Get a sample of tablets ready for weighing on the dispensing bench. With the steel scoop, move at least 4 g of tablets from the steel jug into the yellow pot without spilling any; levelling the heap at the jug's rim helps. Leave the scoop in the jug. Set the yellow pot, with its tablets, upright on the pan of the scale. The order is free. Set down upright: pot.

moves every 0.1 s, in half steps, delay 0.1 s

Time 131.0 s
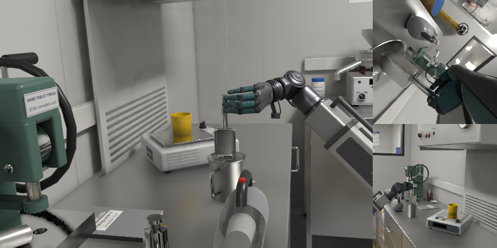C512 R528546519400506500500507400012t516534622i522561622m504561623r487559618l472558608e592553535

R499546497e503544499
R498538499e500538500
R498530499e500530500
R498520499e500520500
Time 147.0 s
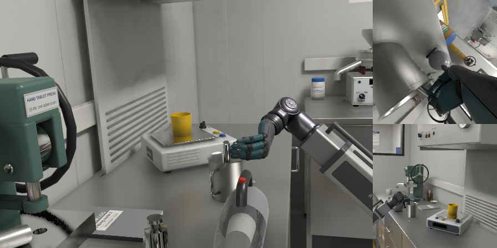C512 R530574508403509479523539411006t515537622i521558622m504558623r488558619l472560608e588572532

hold
hold
hold
hold
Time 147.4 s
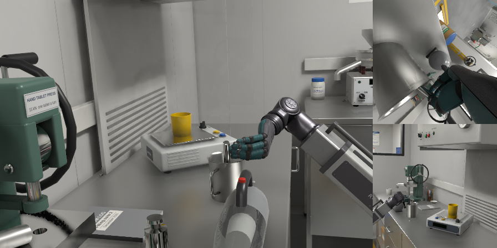C512 R530574508403509479523539411006t515537622i521558622m504558623r488558619l472560608e588572532

hold
hold
hold
hold
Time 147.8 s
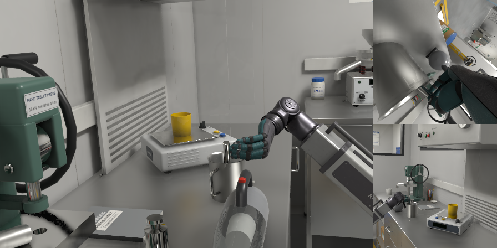C512 R530574508403509479523539411006t515537622i521558622m504558623r488558619l472560608e588572532

hold
hold
hold
hold
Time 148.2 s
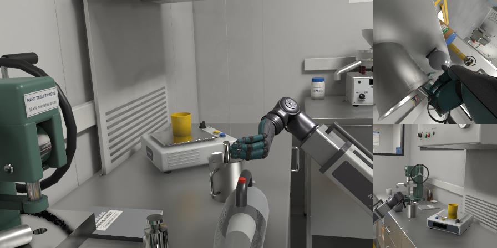C512 R530574508403509479523539411006t515537622i521558622m504558623r488558619l472560608e588572532

hold
hold
hold
hold
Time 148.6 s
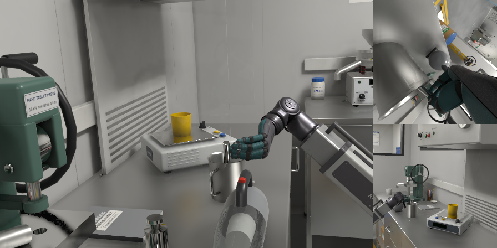C512 R530574508403509479523539411006t515537622i521558622m504558623r488558619l472560608e588572532

hold
hold
hold
hold
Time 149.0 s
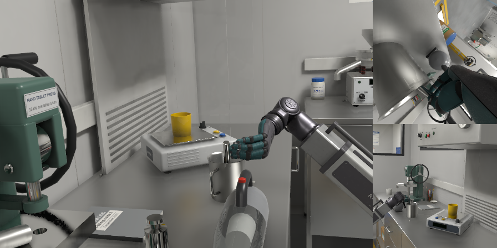C512 R530574508403509479523539411006t515537622i521558622m504558623r488558619l472560608e588572532

hold
hold
hold
hold
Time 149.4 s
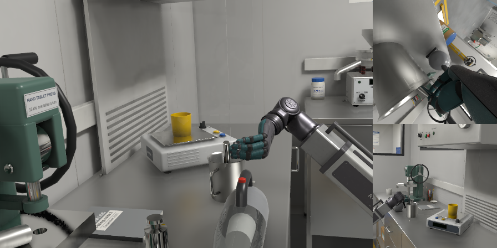C512 R530574508403509479523539411006t515537622i521558622m504558623r488558619l472560608e588572532

Rt500495500i500505501m500505500r500505500l500505500
Rt500492501i500508502m500508500r500508500l500508500
Rt500489500i500511501m500511500r500509500l500511500
Rt500491500i500509500m500509500r500509500l500509500
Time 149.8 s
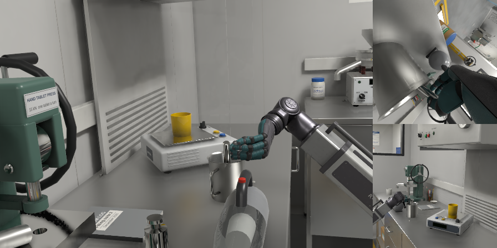C512 R530574508403509479523539411015t515533622i521562623m504563623r488563619l472565608e588572532

Rm500505500
hold
hold
hold
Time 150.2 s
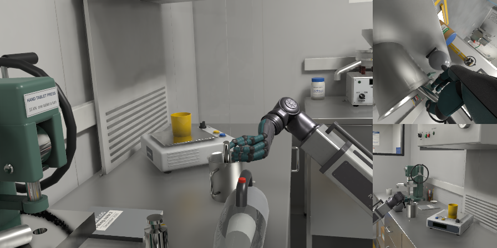C512 R530574508403509479523539411032t515524622i521571623m504571623r487572619l472573608e588572532

R497500497500504500500
R494498493503510499500
R491496490503516499500
R491496490503520499500
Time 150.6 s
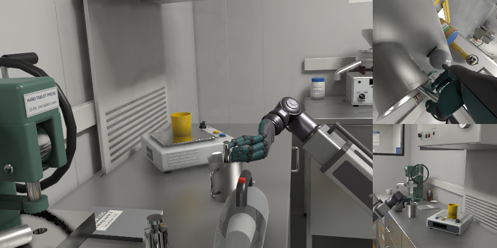C512 R529574508402509483519540410032t515524622i521571623m504571623r487572619l472573608e589571530

R491498491503520499500
R491498490504520500500
R491498490504518502500
R493496490502518501500
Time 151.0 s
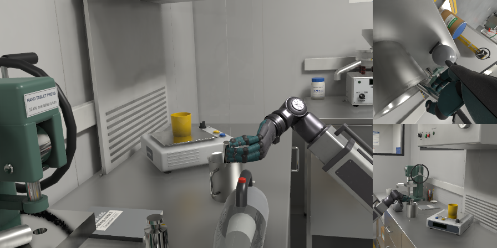C512 R527574506400510498506542409032t515524622i521571623m504571623r487572619l472573608e591571523

R494498493503514499500
R495500496
R496500498500502500500
hold
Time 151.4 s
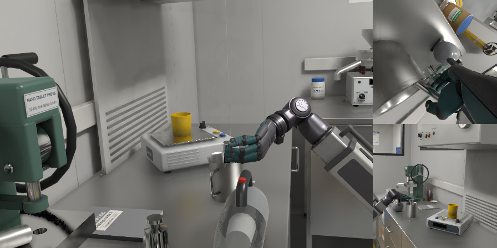C512 R526573506401510506499543410032t515524622i521571623m504571623r487572619l472573608e592570518

hold
hold
hold
hold
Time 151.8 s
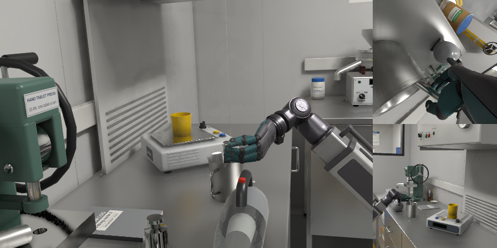C512 R526573506401510506498543410032t515524622i521571623m504571623r487572619l472573608e592570518

hold
hold
hold
hold
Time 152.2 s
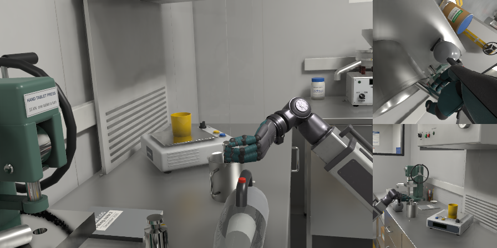C512 R526573506401510506499543410032t515524622i521571623m504571623r487572619l472573608e592570518

R499502497
R498502495t500502500i500496500m500497500r500499500l500497500
Rt500506500i500492500m500494500r500495500l500494500
Rt500509500m500491500r500492500l500491500
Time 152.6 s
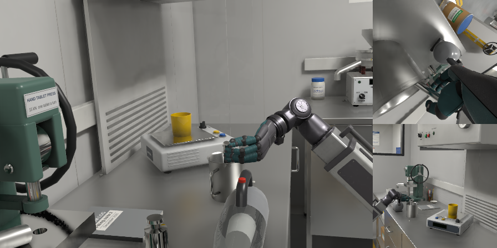C512 R526573505401510506498543410029t515525622i521569623m504569623r487571619l472572608e592571518

Rt500510500i500493499m500494500r500490500l500494500
Rt500504500i500494499m500494500r500495500l500495500
Rt500499500i500499500m500499500r500495500l500495500
Rt501508496i499496499m500497498r500499500l500495500
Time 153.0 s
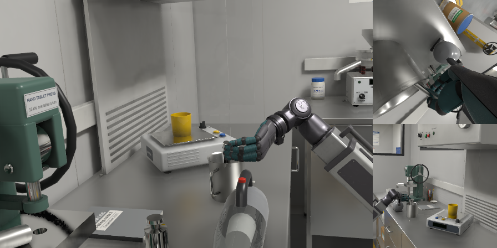C512 R526573505401510506498543410015t515532623i521562623m504562624r487562619l472563608e592571518

Rt502518493i499492498m500496498r500498499
Rt503523490i499489497m500494497r500497499
Rt502521491
Rt502520492i500489497m501493497l500499500
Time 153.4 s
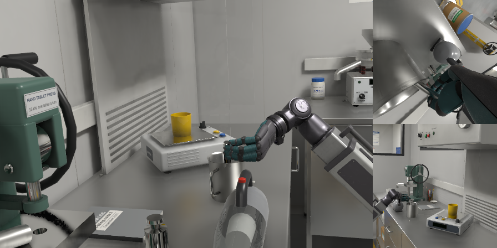C512 R526573505401510506498543410013t515534621i520561622m504561623r487562619l472559608e592571518

Rr501496499
hold
hold
hold
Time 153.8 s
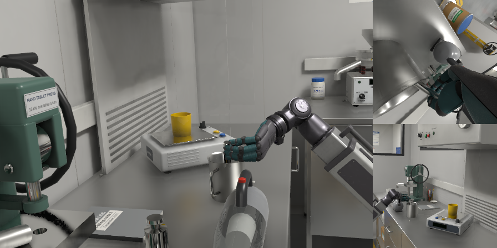C512 R526573505401510506499543410013t515534621i521561622m504561623r488561619l472558608e592571518

hold
hold
hold
hold
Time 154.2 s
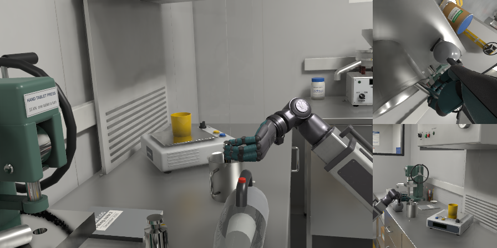C512 R526573505401510506498543410013t515534621i521561622m504561623r488561619l472558608e592571518

hold
hold
hold
hold
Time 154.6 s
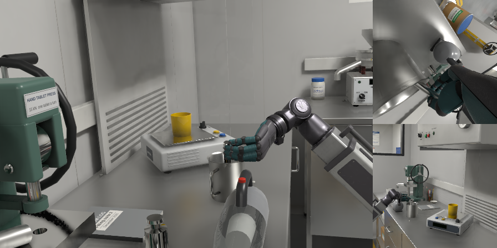C512 R526573505401510506498543410013t515534621i521561622m504561623r488561619l472558608e592571518

hold
hold
hold
hold
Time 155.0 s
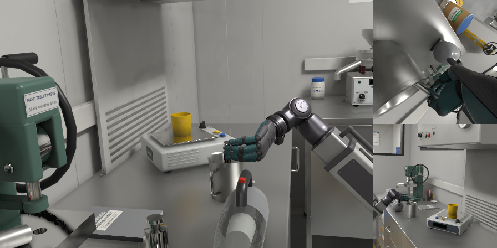C512 R526573505401510506499543410013t515534621i521561622m504561623r488561619l472558608e592571518

hold
hold
hold
hold
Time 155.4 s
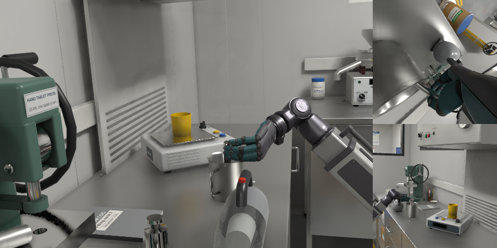C512 R526573505401510506499543410013t515534621i521561622m504561623r488561619l472558608e592571518

Rm500494498r500495498
hold
hold
hold
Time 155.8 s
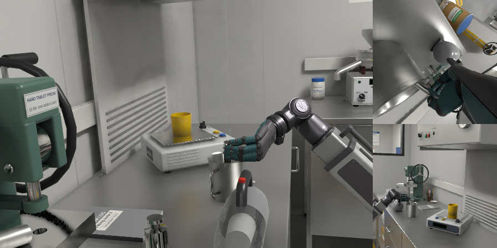C512 R526573505401510506498543410013t515534621i521561622m504561623r487561619l472558608e592571518

hold
hold
hold
hold
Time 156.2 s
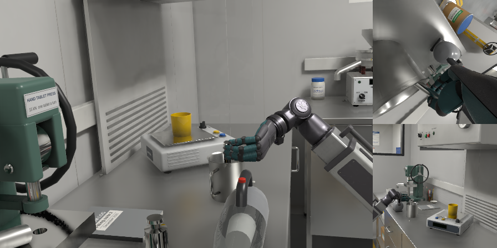C512 R526573505401510506498543410013t515534621i521561622m504561623r487561619l472558608e592571518

hold
hold
hold
hold
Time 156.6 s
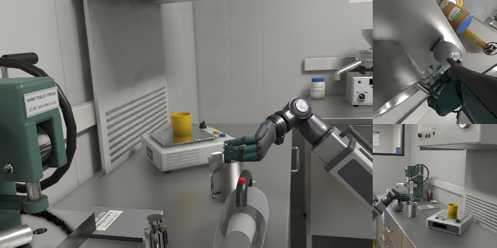C512 R526573505401510506498543410013t515534621i521561622m504561623r487561619l472558608e592571518

hold
hold
hold
hold
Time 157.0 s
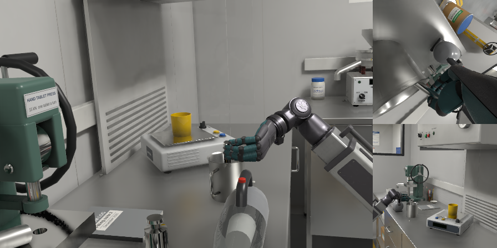C512 R526573505401510506498543410013t515534621i521561622m504561623r487561619l472558608e592571518

hold
hold
hold
hold
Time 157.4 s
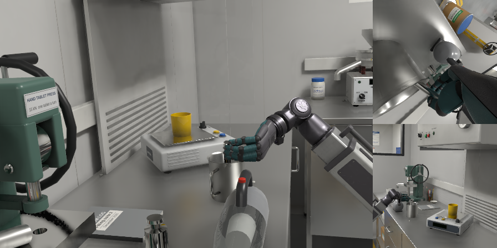C512 R526573505401510506498543410013t515534621i521561622m504561623r487561619l472558608e592571518

hold
hold
hold
hold
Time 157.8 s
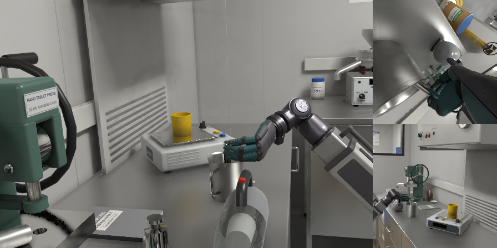C512 R526573505401510506498543410013t515534621i521561622m504561623r487561619l472558608e592571518

hold
hold
hold
hold
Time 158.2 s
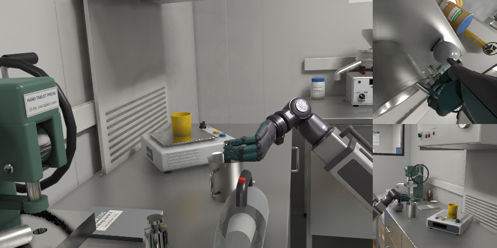C512 R526573505401510506498543410013t515534621i521561622m504561623r487561619l472558608e592571518

R505500504497486501500
R511500509497474503500
R513498515498470504500
R511498514498468504500
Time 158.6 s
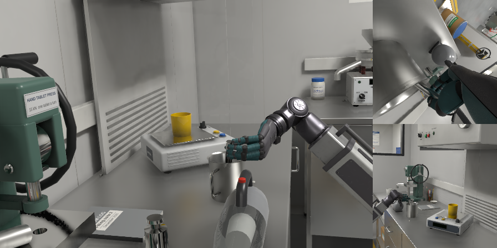C512 R528573506401508494509542409013t515534621i521561622m504561623r487561619l472558608e591571522

R509498515498468504500
R505500513498474504500
R498500505499496502500
R491502496500520500500
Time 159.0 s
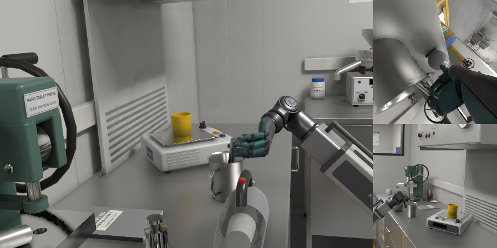C512 R530573508403505475525541412013t516534621i521561622m504561623r487561619l472558608e588571533

R487502490500532500500
R487500490498534499500
R487500490498534499500
R486500492500536500500
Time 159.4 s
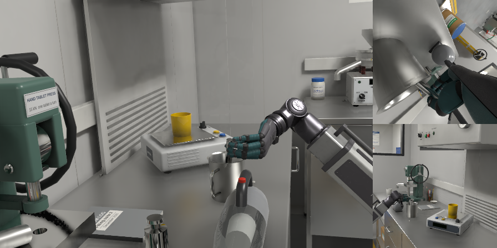C512 R528573508400506497506541409013t515534621i521561622m504561623r487560619l472558608e591572525

R485500494500536500500
R487500494500530500500
R497500497497506501500
R508500501496482500500
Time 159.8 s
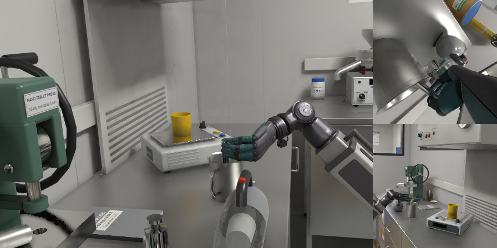C512 R525573507402506518486541410013t515533621i521561622m504561623r487560619l472558608e594572515

R513500506496468500500t500520492m500496498r501497499
R510500507496466500500
R510500507496466500500
R510500507496464498500
